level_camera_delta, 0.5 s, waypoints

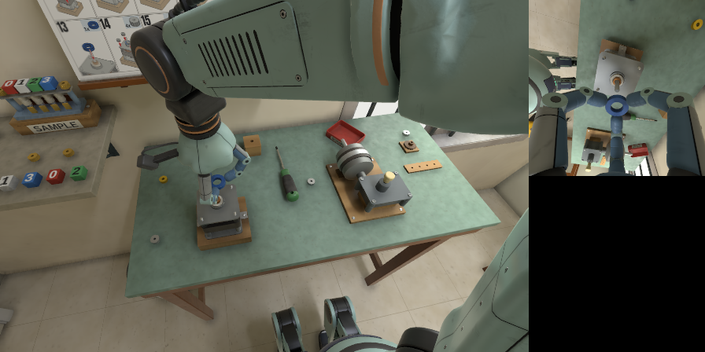R -90 392 265, 1 100 0, 7 0 100, 30, tips 0 -23 132, 20 11 132, -20 11 132. Base. Camera 571, 0 81 59, 100 0 0

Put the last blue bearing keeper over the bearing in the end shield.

R488537494499500501498t500500500i499499499m501500499 B499500500
